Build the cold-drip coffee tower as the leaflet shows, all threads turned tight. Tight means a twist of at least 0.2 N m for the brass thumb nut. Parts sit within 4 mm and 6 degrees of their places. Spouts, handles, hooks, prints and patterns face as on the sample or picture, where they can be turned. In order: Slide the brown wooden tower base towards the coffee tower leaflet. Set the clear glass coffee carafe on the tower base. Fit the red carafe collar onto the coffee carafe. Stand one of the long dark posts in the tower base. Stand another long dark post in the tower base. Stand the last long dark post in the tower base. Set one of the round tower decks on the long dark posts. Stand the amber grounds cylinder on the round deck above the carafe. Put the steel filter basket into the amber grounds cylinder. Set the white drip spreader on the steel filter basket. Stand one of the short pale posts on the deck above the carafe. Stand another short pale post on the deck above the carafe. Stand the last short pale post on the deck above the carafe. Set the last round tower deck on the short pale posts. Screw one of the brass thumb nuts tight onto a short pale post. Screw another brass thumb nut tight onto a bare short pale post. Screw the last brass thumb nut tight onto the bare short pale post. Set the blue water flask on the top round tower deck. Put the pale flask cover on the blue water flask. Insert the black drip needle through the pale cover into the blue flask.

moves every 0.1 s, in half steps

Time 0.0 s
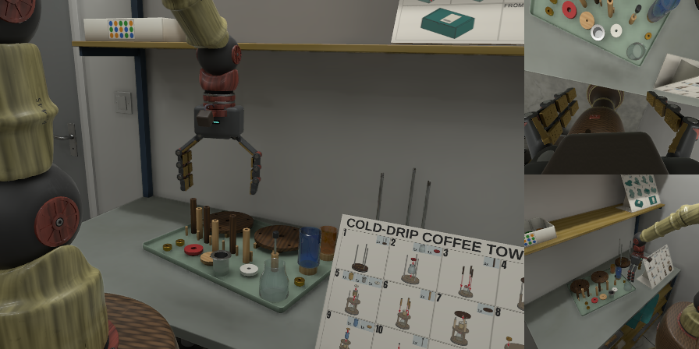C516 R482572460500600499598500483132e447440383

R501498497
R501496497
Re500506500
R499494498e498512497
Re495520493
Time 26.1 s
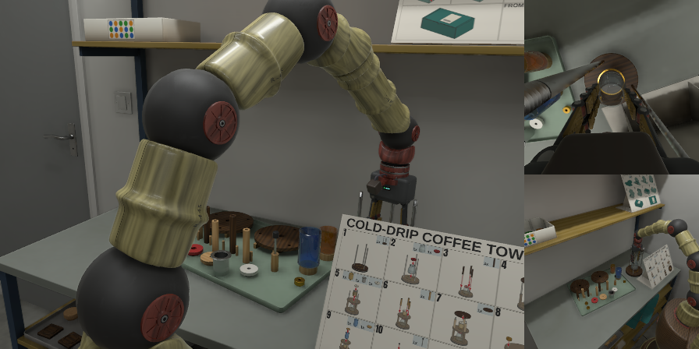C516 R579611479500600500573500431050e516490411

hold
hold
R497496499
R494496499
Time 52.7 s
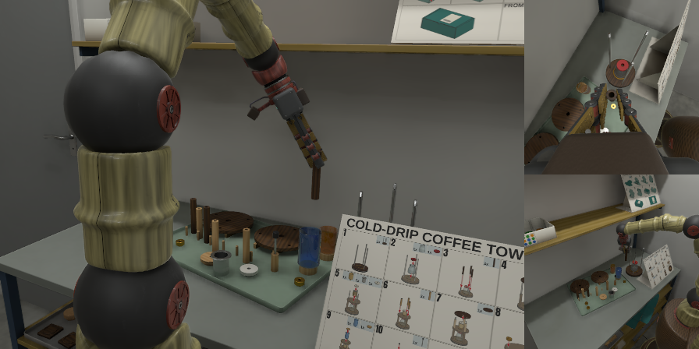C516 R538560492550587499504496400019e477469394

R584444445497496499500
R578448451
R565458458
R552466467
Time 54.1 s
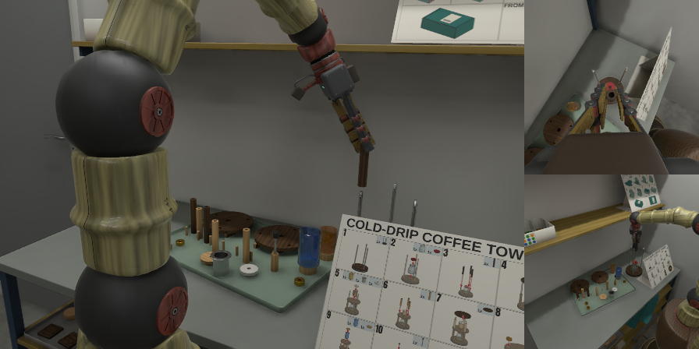C516 R560548479550587498506495400019e480466386

hold
hold
hold
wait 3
R499500498
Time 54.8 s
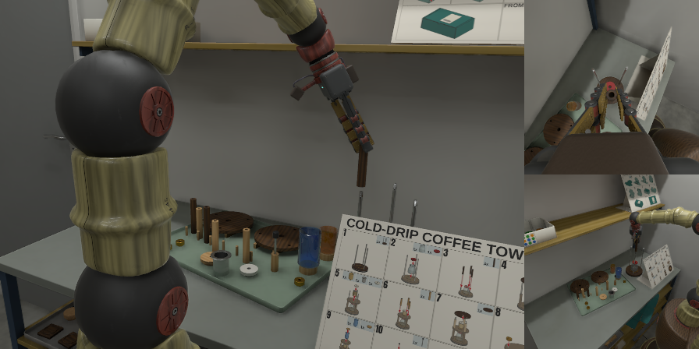C516 R560548479550587498506495400019e480466386

R501506497
R501508497
R502506499
R499504498
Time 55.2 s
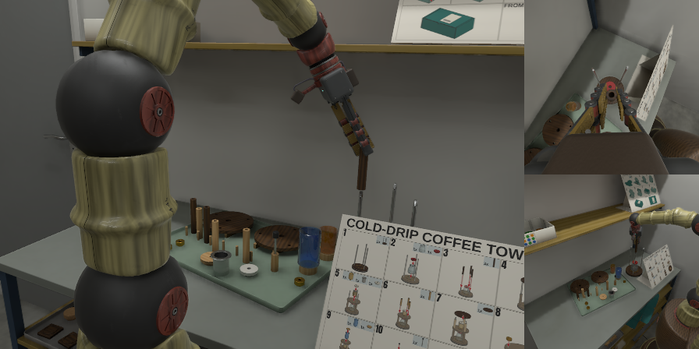C516 R560550479550587498506495400019e480467387

R499508498
R499508498
R499508498
hold
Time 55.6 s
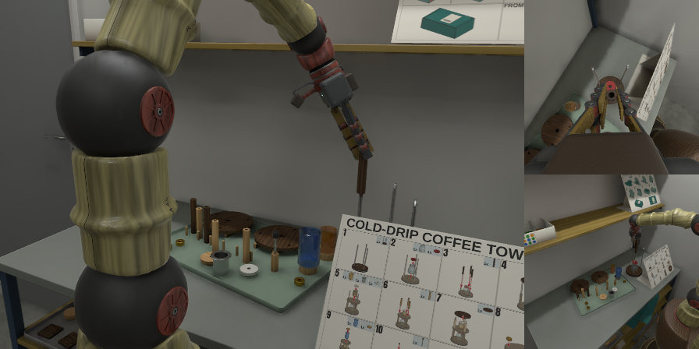C516 R560552479550587498506495400019e480467387

hold
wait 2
R500500500
R500504500
R500510500
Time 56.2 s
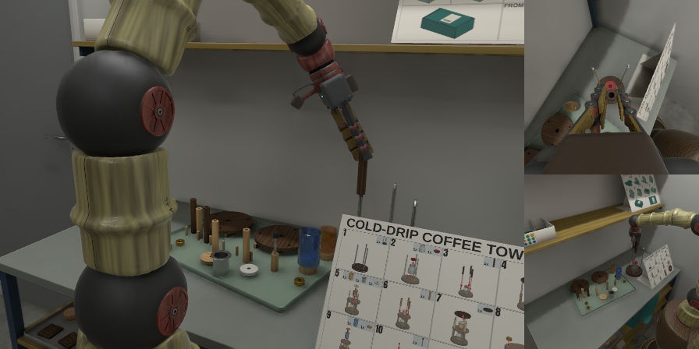C516 R560553479550587498506495400019e481467388

R499512498
R498518494504500502500
R500522490508500502500e502494496
R500528490
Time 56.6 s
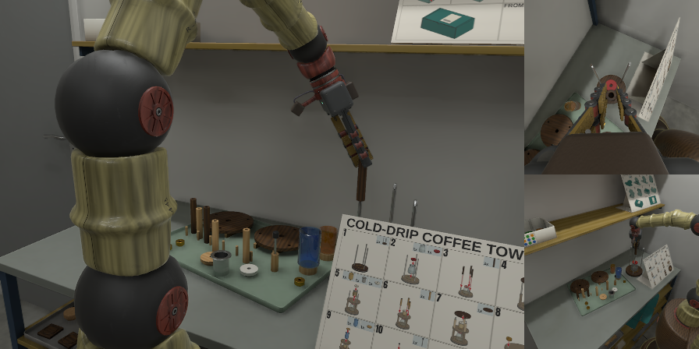C516 R560557479549587500506497400019e481467387

R500538493504500502500
R499562496501500502500
R501580497
R499590498
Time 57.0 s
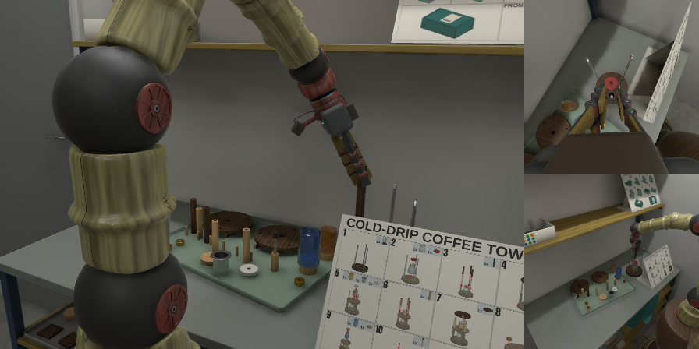C516 R560570478549587502506499400019e482468389

R499594498
R499594498
R499594498
R499594498
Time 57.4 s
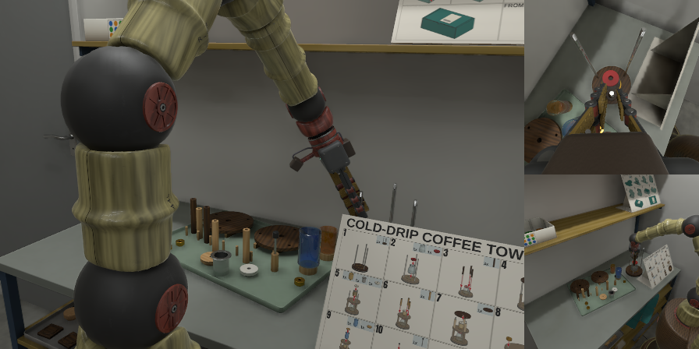C516 R560590478549587502506499400019e486473396

R499594498
R499584498
R499572498
R499552498
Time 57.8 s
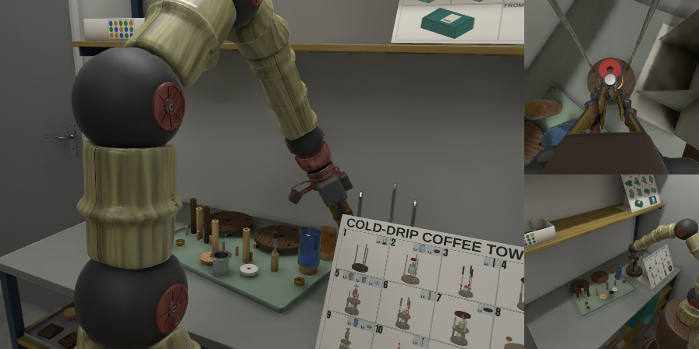C516 R560609478549587502506499400019e490480404

R499536498
R499522498
R499514498
hold
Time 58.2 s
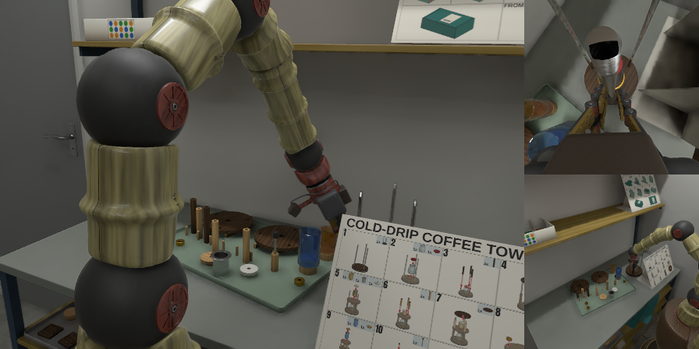C516 R560615478549587502506499400019e491483406

hold
R499498498500500500512
hold
hold
hold
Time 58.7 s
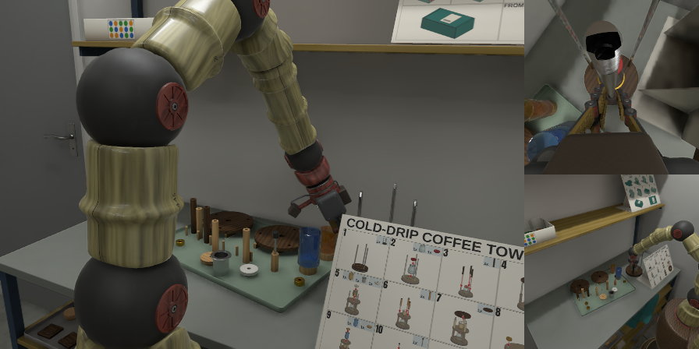C516 R560615478549587502506499400021e491483407

hold
hold
hold
R499496498
hold
